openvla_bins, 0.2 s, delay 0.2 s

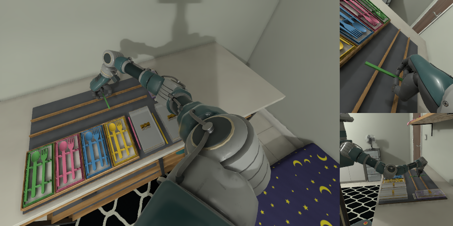R -346 -81 732, -5 59 81, -91 31 -28, 0, tips 17 37 106, 20 53 108, 6 45 64, -10 42 58, -22 41 53. Base. Head -56 55. Camera 609, 0 -57 -82

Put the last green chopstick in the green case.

114 155 107 126 131 128 0 128 128 128 128 128 128 128 128 128 128 128 128 128 128 128 128 128 128 128 128
